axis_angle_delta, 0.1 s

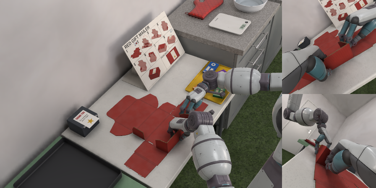R 597 -89 30, 11 71 -70, 11 69 72, 0, tips 21 50 153, 31 64 154, 6 64 154. L 554 41 22, 1 0 -100, -100 6 -1, 0, tips 23 -53 150, 30 -69 153, 7 -70 153. Base. Camera 22 942 1338, 46 -56 -69, -81 -58 -8

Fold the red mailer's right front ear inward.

right position: 0.0 3.1 0.0; rotation: -0.59 -0.35 -0.73 0.3; thumb: 0.0 0.3 -0.1; index: 0.0 -0.2 -0.1; middle: 0.0 0.0 0.0
left position: -0.2 0.0 -1.0; rotation: 0.15 0.98 -0.10 0.7; thumb: 0.3 -2.4 -1.2; index: -0.1 2.1 -0.9; middle: 0.0 1.0 -0.4
base: 0.0 0.0 0.0
